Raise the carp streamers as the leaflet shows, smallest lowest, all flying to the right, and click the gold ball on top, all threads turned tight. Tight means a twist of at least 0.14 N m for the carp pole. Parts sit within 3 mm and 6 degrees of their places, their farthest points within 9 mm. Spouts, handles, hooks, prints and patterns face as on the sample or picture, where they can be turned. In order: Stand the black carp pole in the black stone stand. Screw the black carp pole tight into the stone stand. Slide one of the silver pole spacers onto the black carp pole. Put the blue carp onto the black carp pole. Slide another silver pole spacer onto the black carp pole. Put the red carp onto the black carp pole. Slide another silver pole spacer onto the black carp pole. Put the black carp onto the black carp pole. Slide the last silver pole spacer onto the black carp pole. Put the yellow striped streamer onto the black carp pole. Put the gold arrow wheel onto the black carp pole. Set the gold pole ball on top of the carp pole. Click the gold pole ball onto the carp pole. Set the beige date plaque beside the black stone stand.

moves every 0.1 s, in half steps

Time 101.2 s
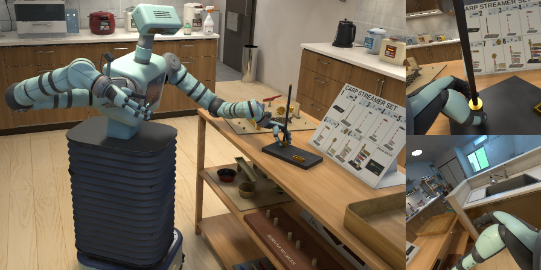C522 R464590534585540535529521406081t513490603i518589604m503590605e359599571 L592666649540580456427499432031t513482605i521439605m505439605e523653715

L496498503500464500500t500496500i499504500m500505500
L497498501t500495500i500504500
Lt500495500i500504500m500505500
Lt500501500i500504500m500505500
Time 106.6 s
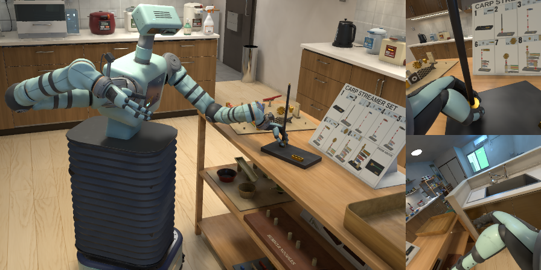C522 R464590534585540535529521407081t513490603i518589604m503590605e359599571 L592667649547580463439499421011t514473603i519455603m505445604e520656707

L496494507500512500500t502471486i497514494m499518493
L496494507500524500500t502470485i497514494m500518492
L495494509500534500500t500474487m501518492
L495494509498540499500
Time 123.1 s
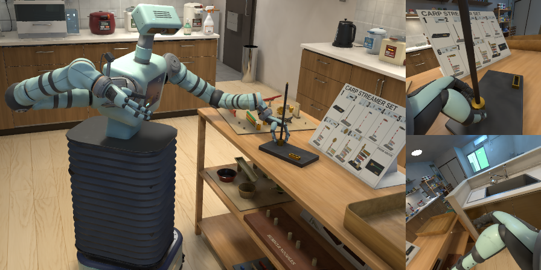C522 R464590534585540535529521407081t513490603i518589604m503590605e359599571 L589666654506581441400500491024t515480604i517443606m503445605e524649739

Lt500505499i500495499m500494500
Lt499504500i502495500m501494500
Lt499502500i502497500m501496500
Lt499500500i502500500
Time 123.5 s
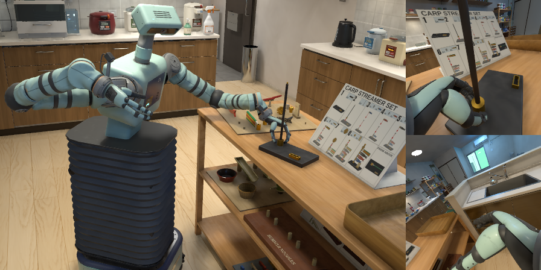C522 R464590534585540535529521407081t513490603i518589604m503590605e359599571 L589666654505581441400500491032t514483604i519438605m504439605e524649739

L499496502500496500500t499499500m501500500
L496498500500478500500
L492498498500458500500
L492496498500448500500
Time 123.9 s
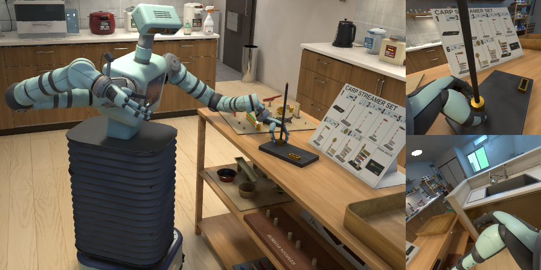C522 R464590534585540535529521406081t513490603i518589604m503590605e359599571 L589666654515581443403499474031t513483604i519439605m505439605e523652735

L495496497501444498500
L495496497501444498500
L494496499501444498500e484520425
L496496500501444498500
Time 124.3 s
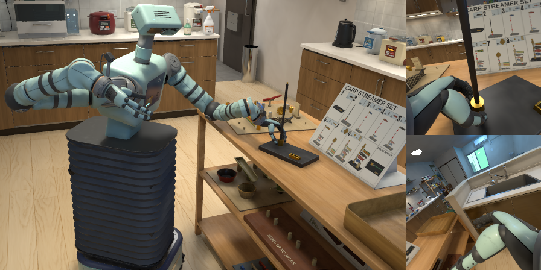C522 R464590534585540535529521406081t513490603i518589604m503590605e359599571 L589666653540580456426500433031t513483604i519439605m505439605e519658720

L497496498501448498500t500498500i501502500m500502500
L497498498501468498500t500496500i501504500m500504500
Li500505500m500504500
Lt499496500i500505500m500505500
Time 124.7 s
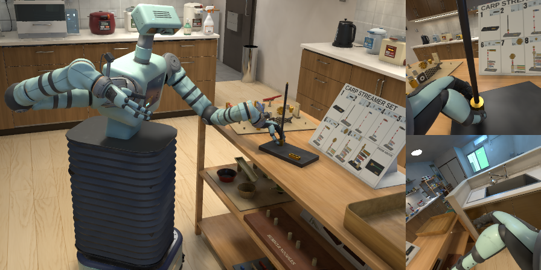C522 R464590534585540535529521407081t513490603i518589604m503590605e359599571 L589666653548580464440501420024t513479604i520443605m505442605e516660709

Lt499496500i500505500m500505500
Lt500501500i500501500m501500500
L497496501t501485495i499507497m500506497
Lt503469487i497515494m499514493
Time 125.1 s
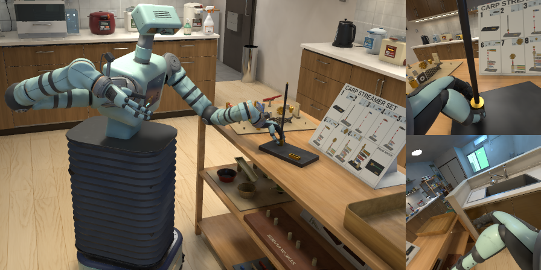C522 R464590534585540535529521407081t513490603i518589604m503590605e359599571 L589666653548580465440501420020t513477604i520445605m506444605e516660708

L499496502500502500500t505460478i497521491m499520490
L498496503500514500500t505462479
L499494506498528499500t505462479i497521492m497520491
L500494504498540499500t504461478m494520491e522486567
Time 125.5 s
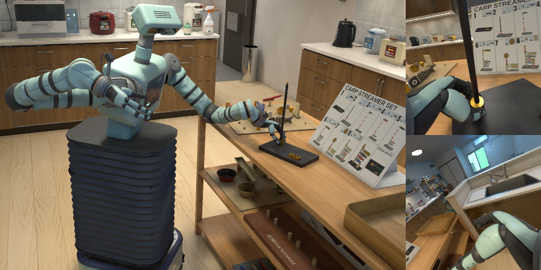C522 R464590534585540535529521407081t513490603i518589604m503590605e359599571 L589666653543580458429501430016t514475604i524448604m502445604e517659713

L500494504499548502500i494519492
L500496509499546502500
L498496508499536502500
L496496507499520502500
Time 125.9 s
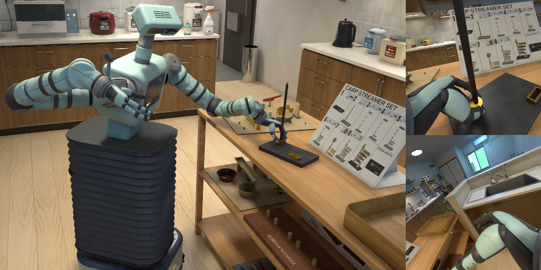C522 R464590534585540535529521407081t513490603i518589604m503590605e359599571 L589666653528581448412501453015t516475604i522448605m499446604e521655726

hold
L497496505498502499500t501462478i494520491m506520490
hold
hold
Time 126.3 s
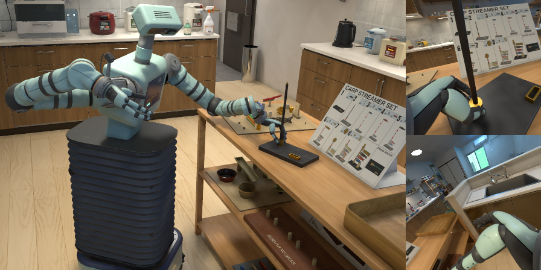C522 R464590534585540535529521407081t513490603i518589604m503590605e359599571 L589666653528581448411502455017t516475604i515445605m499446604e522655728

Lt500470486i501518493m506519491
Lt499489497i502507498m502505498
Lt500501500i501500500m500499500
Li500499500m500498500
Lt500501500i500499500m499497501
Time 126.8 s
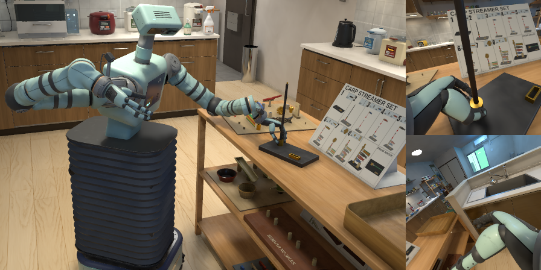C522 R464590534585540535529521407081t513490603i518589604m503590605e359599571 L589666653528580447411501455020t516477604i517443606m499445604e521655728

Lt500501499i500499499m499497500
Lt499507500i501496500m501494501
Lt497507500i502495500m504495501
L498498503t497505500i503496500m505497501
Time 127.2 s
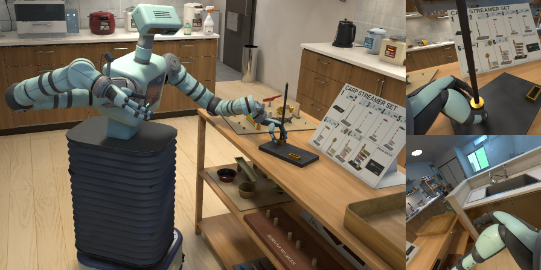C522 R464590534585540535529521407081t513490603i518589604m503590605e359599571 L589666653527580447411501455030t515482604i518439605m500440605e521655728

L497498510499500502500t498501500i502499500
L496498516t499499500i501501500m503500500
L493498521497500501500m503500500
L493498526m502500500
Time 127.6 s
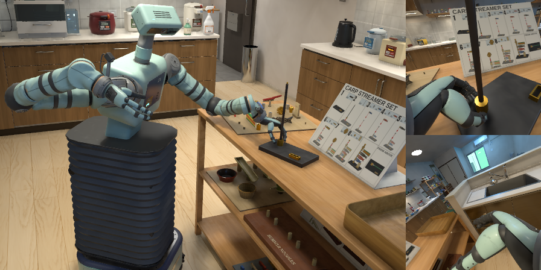C522 R464590534585540535529521407081t513490603i518589604m503590605e359599571 L588666656527580446411500455032t513483604i520438605m504439605e520656731

L494500524497500501500e495498525
L495500518
L496498511
hold
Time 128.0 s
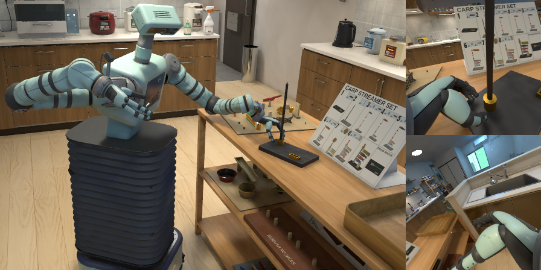C522 R464590534585540535529521407081t513490603i518589604m503590605e359599571 L587666660526580446411499455031t513483604i520439605m505439605e519656735

hold
Lt500498500i500503500m500503500
Lt500492500i500508500m500508500
Lm500507500
Lt500493499i500503499m500503499
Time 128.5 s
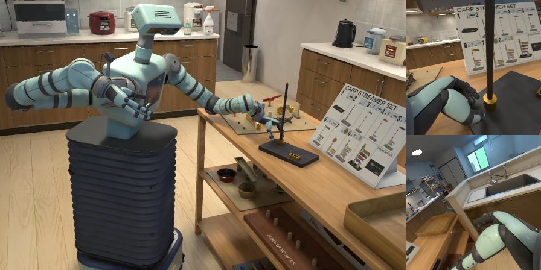C522 R464590534585540535529521407081t513490603i518589604m503590605e359599571 L587666660526580446411499455020t513477604i520445605m505445605e519656735

Lt499500500i500502500m500502500
Lt499498500i500504500m500504500
hold
Lt500497500i500504500m500503500
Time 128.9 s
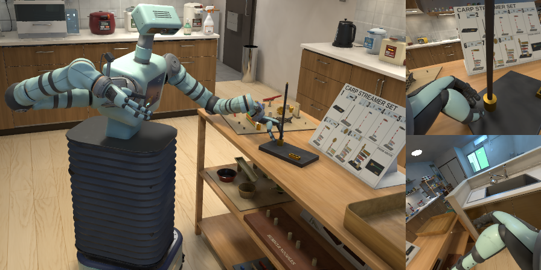C522 R464590534585540535529521407081t513490603i518589604m503590605e359599571 L587666660526580446411499455013t512474604i520449605m505449605e519656735

Lt500499500i500501500m500501500
Lt501489497i499505498m500505498
Lt500499500i501500500m500501500
Lt500497499i500502499m500502499
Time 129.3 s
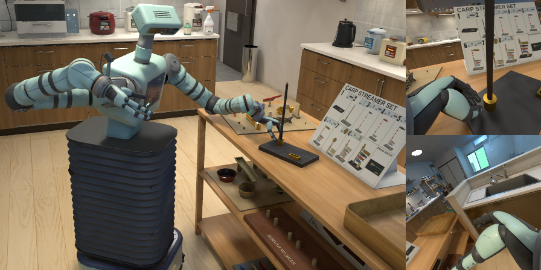C522 R464590534585540535529521407081t513490603i518589604m503590605e359599571 L587666660526580446411499455004t513469603i519452604m505452604e519656735

L499498502t501490497i499506499m500505498
L502498497t500500501i500499500m500500501
L505496491t501494498i500502499m500503499
L507496488t499507502i501496501m500496502
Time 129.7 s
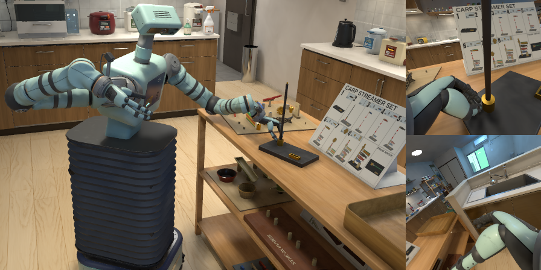C522 R464590534585540535529521407081t513490603i518589604m503590605e359599571 L588666658526580446411499455000t513465603i519453604m505454604e520656733

L508498486
L508498482i501496501
L508498477t503507502i500498501
L509502475t507507503i500499501
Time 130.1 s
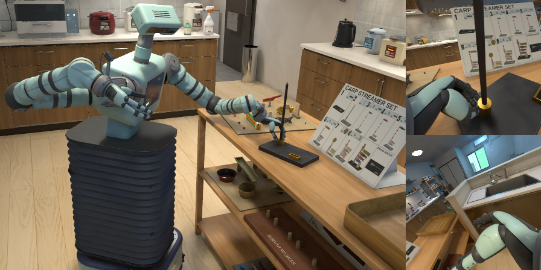C522 R464589535585540535529521406081t513490603i518589604m503590605e359599570 L589665657527580446411499455004t505467602i520449605m505451605e521655731

L511504472t510508504
L509502471i500501500
L510504469t514506504
L510506469t517506504
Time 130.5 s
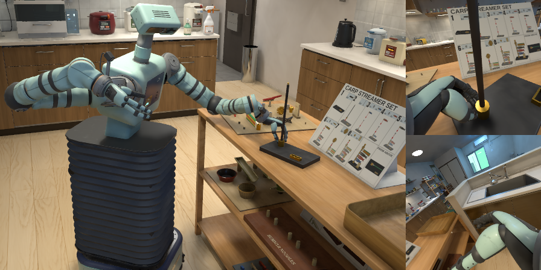C522 R464589535585540535529521406081t513490603i518589604m503590605e359599570 L591665654526580446411499455007t499470603i520449606m505451605e523654727

L509506471t521506503
L507508474t524505503
Lt527504503
Lt529504502
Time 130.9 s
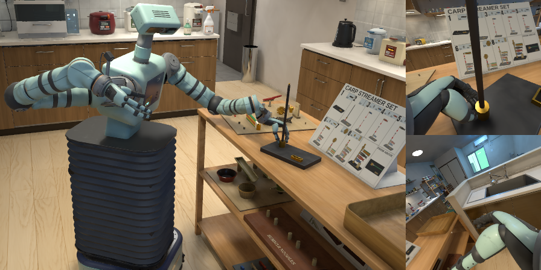C522 R464589535585540535529521406081t513490603i518589604m503590605e359599570 L592665652526580446411499455009t500471603i520450606m505451605e523653725

Lt530503502
Lt530502500
Lt526500499
Lt520498497
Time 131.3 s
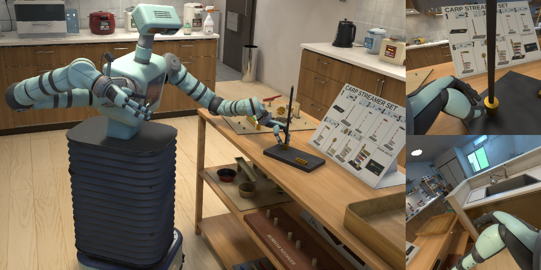C522 R464590534585540535528521406081t513490603i518589604m503590605e359599570 L592666649526580446410499455012t518475605i520450606m506451605e523653724

L496492503t516502497i500496499m500494500
L493486508t514509497i500491500m500487500
L491480516t507510498i500491500m500489500
L487474527t496507500m500495500
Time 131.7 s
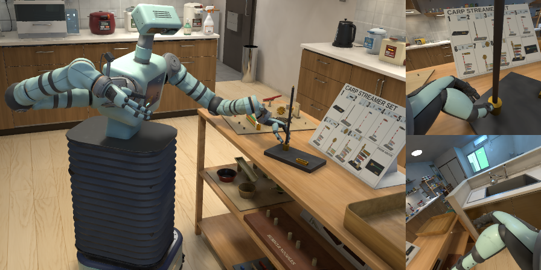C522 R464590534585540535529521406081t513490603i518589604m503590605e359599570 L591664651526580446411499455027t532481603i520442606m506441605e523654726

L485472531t484501502
L487478523t483498502e501496519
L492488514t487497501
hold
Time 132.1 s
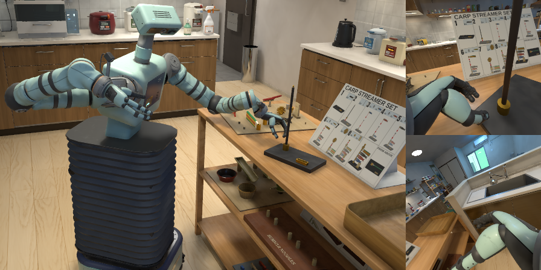C522 R464590534585539535529521406081t513490603i518589604m503590605e359599571 L589660656527580446411499455030t515482605i520440606m505440605e523653730

hold
hold
hold
L498496515498502499500t500501500i500499500m500499500
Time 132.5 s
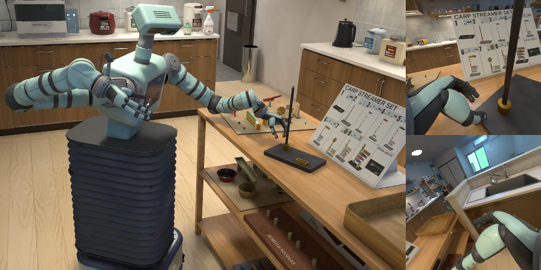C522 R464590534585540535529521407081t513490603i518589604m503590605e359599571 L589660656526580445411499455029t513481605i520440606m505440605e523653730

L498494533497504498500
L498494561493504496500
L496492585491506495500
L495488600491502495500
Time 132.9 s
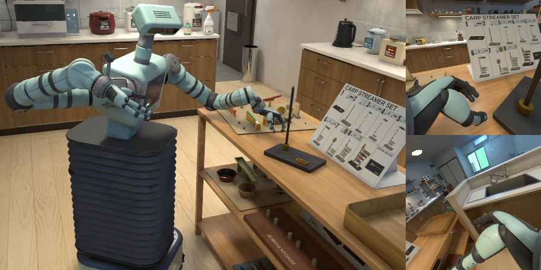C522 R464590534585539535529521407081t513490603i518589604m503590605e359599571 L588659671527576441409499458030t513482605i520439606m506439605e518654743

L493488608493496496500e461488595
L488488608492492498500
L486486607493488496500
L485488606495484497500
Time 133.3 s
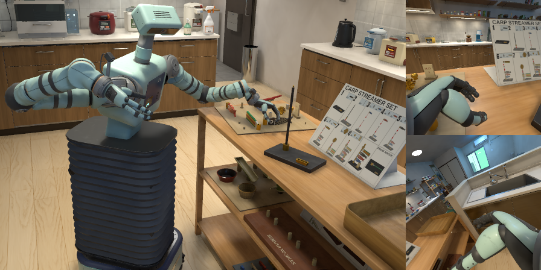C522 R464590535585539535529521407081t513490603i518589604m503590605e359599571 L586656694533572439412499452030t513482605i520439606m506439605e508651762

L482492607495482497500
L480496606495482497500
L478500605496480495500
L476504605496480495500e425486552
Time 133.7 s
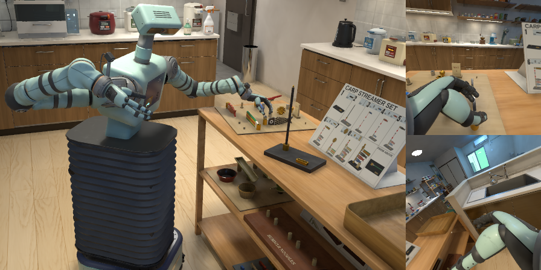C522 R464590535585539535529521407081t513490603i518589604m503590605e359599570 L583656715542569441419499441030t513482605i520439606m506439605e493649776

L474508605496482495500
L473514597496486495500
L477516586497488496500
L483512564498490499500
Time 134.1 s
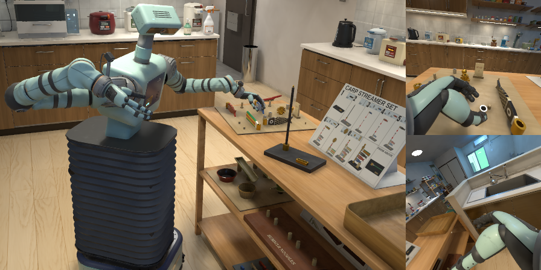C522 R464590535585540535529521407081t513490603i518589604m503590605e359599570 L577659738551565444426500432030t513482605i520439606m506439605e477646785

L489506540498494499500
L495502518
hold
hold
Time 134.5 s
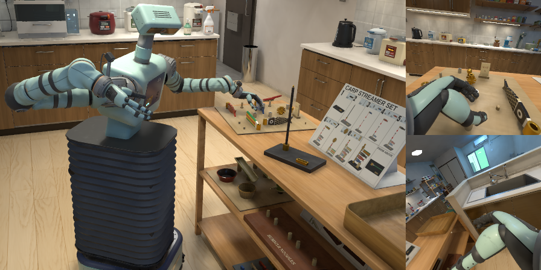C522 R464590535585540535529521407081t513490603i518589604m503590605e359599570 L576660741552565444427499431030t513482605i520439606m506439605e472646786

hold
hold
hold
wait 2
L491498509502500501500
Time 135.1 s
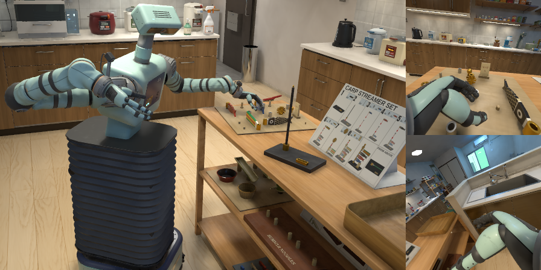C522 R464590535585540535529521406081t513490603i518589604m503590605e359599570 L576660742552565444427499431030t513482605i520439606m506439605e473646786

L481500522503502502500
L464494540503506502500
L449488554504512505500
L443488557504516505500
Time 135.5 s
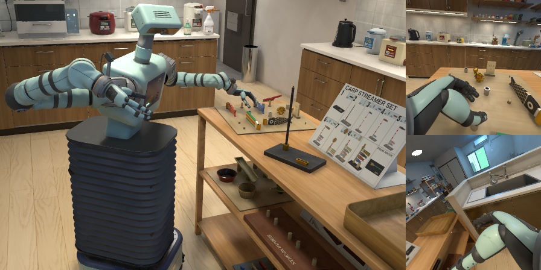C522 R464590535585540535529521406081t513490603i518589604m503590605e359599570 L567659751547568443423499436030t513482605i520439606m506439605e463639791

L445490554503514502500
L459498541500510500500e448454515
L475504525
L489502512500502500500
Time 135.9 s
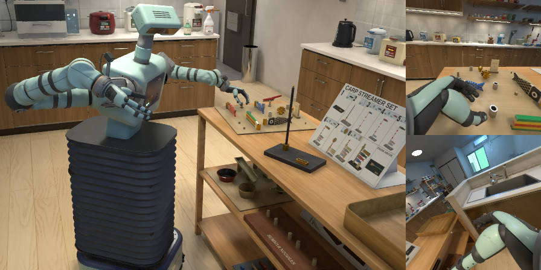C522 R464590535585540535529521406081t513490603i518589604m503590605e359599570 L559659759543568441419499441030t513482605i520439606m506439605e452629794

hold
hold
hold
L502504492
L509512484
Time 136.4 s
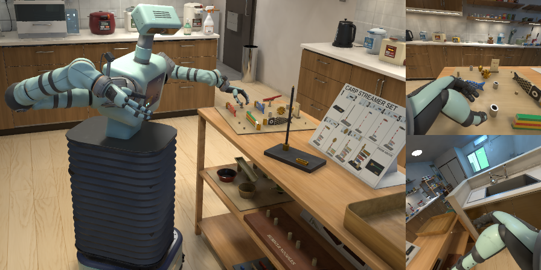C522 R464590535585540535529521406081t513490603i518589604m503590605e359599570 L560660758543568441419500441030t513482605i520439606m506439605e452629794

L518524476
L524530470501500498500
L520526472
L514520478
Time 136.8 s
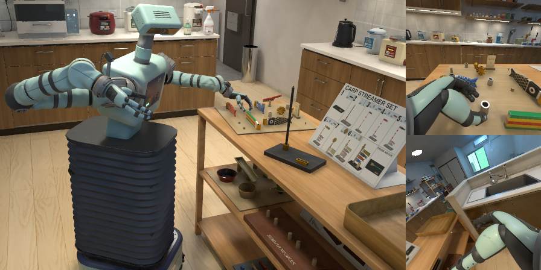C522 R464590535585540535529521406081t513490603i518589604m503590605e359599570 L564666752543568441419500441030t513482605i520439606m506439605e457637791

L510514483
L507508488
L504502493
hold
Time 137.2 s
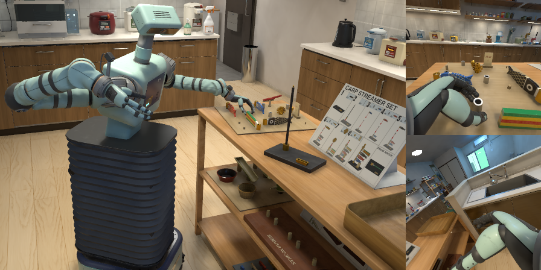C522 R464590535585540535529521406081t513490603i518589604m503590605e359599570 L566669750543568441419500441030t513482605i520439606m506439605e460641790

hold
Lt500496500i500504500m500503500
Lt500494500i500506500m500505500
Lt500494500i500506500m500505500
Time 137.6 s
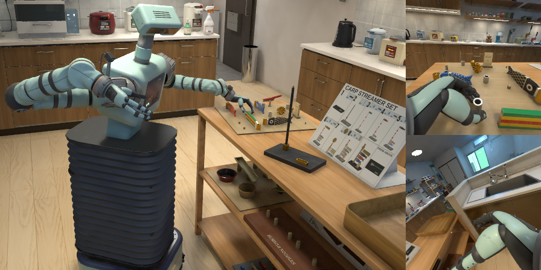C522 R464590535585540535529521406081t513490603i518589604m503590605e359599570 L566669749543568441419500441023t513478605i520444606m505443605e460641790

Lt500495500i500506500m500505500
Lt500495500i500506500m500505500
Lt500495500i500506500m500505500
Li500507500m500505500
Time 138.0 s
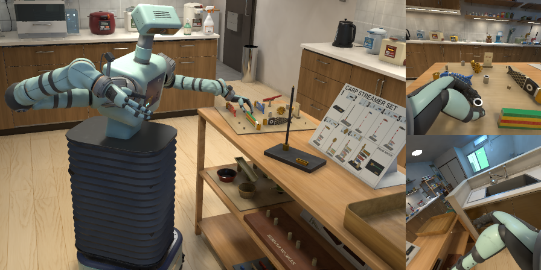C522 R464590535585540535529521406081t513490603i518589604m503590605e359599570 L566669749543568441419500441014t513475605i521449606m506447606e460641790

Lt500496499i499503499m500501499
Lt501493497i499503498m500502498
Lt501492497i499502498
hold
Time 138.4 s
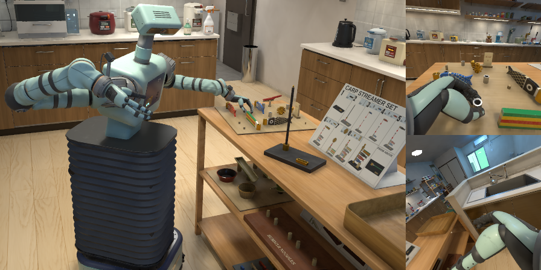C522 R464590535585540535529521406081t513490603i518589604m503590605e359599570 L566669749543568441419500441013t513474604i520449605m506447605e460641790

Lt500494498
hold
hold
L499484502
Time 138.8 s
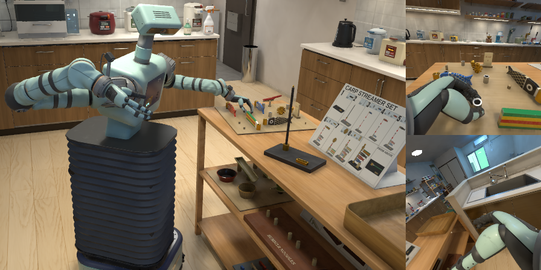C522 R464590535585540535529521406081t513490603i518589604m503590605e359599570 L566669749543568441419500441013t513474604i520449605m506447605e460641790

L498466499
L503450486500504500500
L509440471498506499500
L519442444498510499500
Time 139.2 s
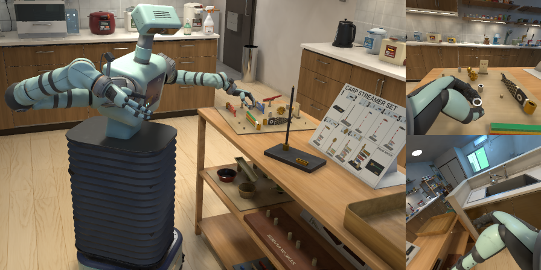C522 R464590535585540535529521406081t513490603i518589604m503590605e359599570 L568658745541568439417500444013t512474604i520449605m506447605e463636792

L526450421498516499500
L529452411498520499500
L528448408498520499500
L525444409500520500500
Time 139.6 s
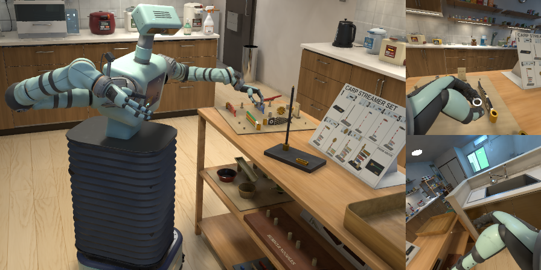C522 R464590535585540535529521406081t513490603i518589604m503590605e359599570 L574648725532567434410500456013t512474604i520449605m506447605e480631791

L524440412502520501500
L523436414502520501500
L523434414502518501500
L520432415503518499500
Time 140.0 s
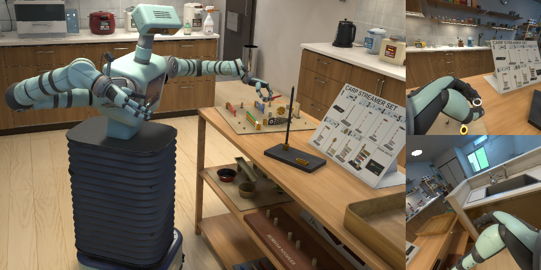C522 R464590535585540535529521406081t513490603i518589604m503590605e359599570 L579635705522569431405500469013t512474604i520449605m506447605e499623786

L519430417504518500500
L519430417503518502500
L517428416503518502500t501495499
L517428416504516500500
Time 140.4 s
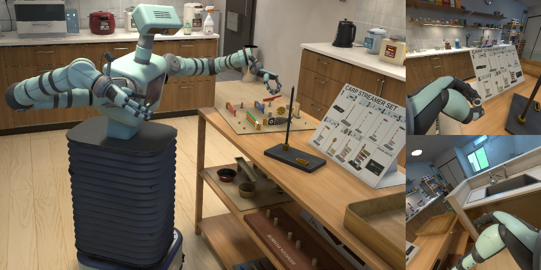C522 R464590535585540535529521406081t513490603i518589604m503590605e359599570 L584620687512572432402500482013t513474604i520449605m506447605e517617774

L517428416503514499500
L517428416503512499500
L516428417503512499500
L516430417501510498500
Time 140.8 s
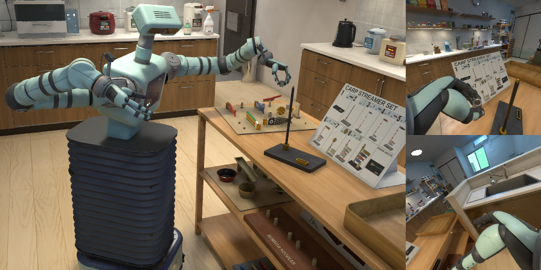C522 R464590534585540535529521406081t513490603i518589604m503590605e359599571 L588605668506574433400500491013t513474604i520449605m506447605e531611756

L516432417500508500500
L517438420498504499500
L516446426497502498500
L512460445498502499500
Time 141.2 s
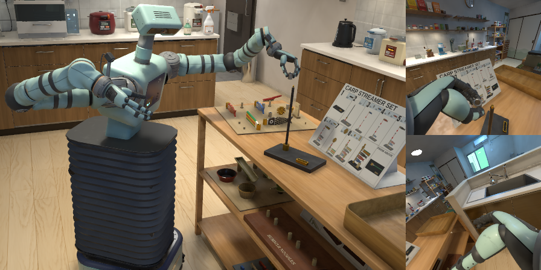C522 R464590534585540535529521406081t513490603i518589604m503590605e359599571 L591594652503574433400500495013t513474604i520449605m506447605e539603737

L507474467
L502486488
L500494500497500498500
hold
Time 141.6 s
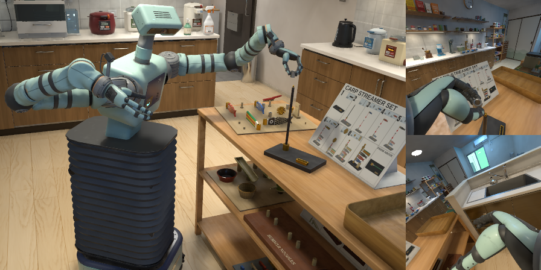C522 R464590534585540535529521407081t513490603i518589604m503590605e359599571 L592591647503573432400500496013t513474604i520449605m506447605e540601732

hold
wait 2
L498496503
L499496506
hold
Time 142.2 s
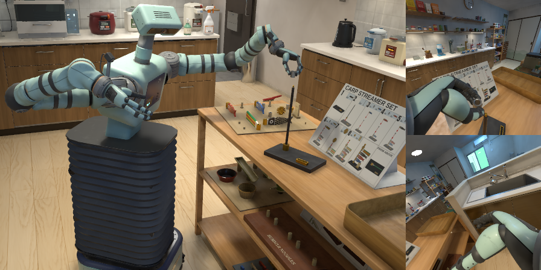C522 R464590534585540535529521407081t513490603i518589604m503590605e359599571 L592591648503573432400500496013t513474604i520449605m506447605e540601732

hold
hold
L498504492502500501500
L499512481
